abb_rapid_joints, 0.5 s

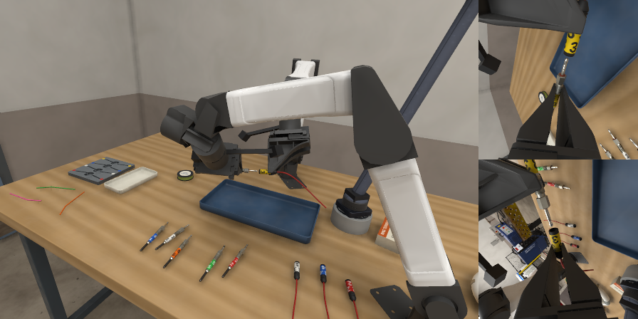R joints 59 -31 135 29 80 -84, 236 -36 162, 23 72 -66, -44 -53 -73, 11. L joints 37 30 75 58 42 25, 309 -65 153, -29 -72 -64, 21 60 -77, 8. Camera 446 488 426, -22 -89 -40, -98 21 5
T_ROB_R: MoveAbsJ [58.7,-31.3,134.6,28.8,79.8,-84.2], vmax, fine, tool0;
T_ROB_R: g_MoveTo 10.6;
T_ROB_L: MoveAbsJ [37.3,29.9,74.6,57.6,42.0,25.0], vmax, fine, tool0;
T_ROB_L: g_MoveTo 8.4;

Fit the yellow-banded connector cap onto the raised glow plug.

T_ROB_R: MoveAbsJ [58.0,-30.9,134.6,28.8,79.6,-84.5], vmax, fine, tool0;
T_ROB_R: g_MoveTo 0.6;
T_ROB_L: g_MoveTo 0.0;
